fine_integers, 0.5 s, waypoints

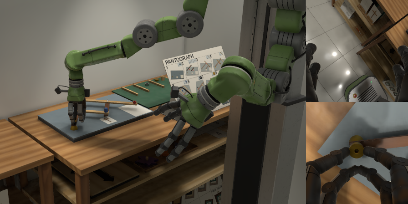R 446 -505 68, 0 0 -100, -62 -78 0, 19, tips 18 -18 146, 18 17 146, -18 7 146, -18 -3 146. L 523 192 311, 41 -55 -73, -52 -80 31, 126, tips 18 74 147, 18 -74 147, -18 -74 147, -18 74 147. Base. Camera 1132 989 809, -54 -75 -38, -82 57 2
44640,-50543,6809,29614,-10380,-22,1869,1804,-1754,14599,1842,1716,14582,-1842,660,14574,-1842,-348,14610,52285,19213,31126,24818,-5801,7694,12610,1844,7398,14658,1842,-7406,14655,-1842,-7406,14654,-1842,7405,14655,0,0,0

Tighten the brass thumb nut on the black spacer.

45108,-50098,6814,27296,-15502,-75,391,1851,-102,13903,1842,-561,13607,-1842,-1594,13323,-1842,2027,13257,52273,19217,31130,24821,-5799,7688,12610,1844,7402,14656,1842,-7410,14652,-1842,-7410,14652,-1842,7410,14652,-3,-1,1
